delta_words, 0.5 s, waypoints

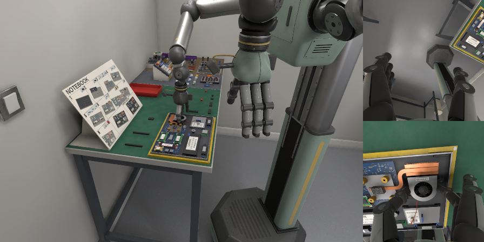R -3 587 1005, -1 100 1, 19 -1 98, 53, tips 0 -36 145, 23 86 142, 0 34 147, -23 77 145. L 143 261 467, 0 100 0, -17 0 98, 126, tips 0 76 145, 23 -74 147, 0 -74 147, -23 -74 147. Base. Camera 620, 0 52 85, 100 0 0

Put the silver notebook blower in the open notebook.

R down 4 open 2t500499500i500500500m500501500r500500500 L right 0 tipaway 0 B500500500
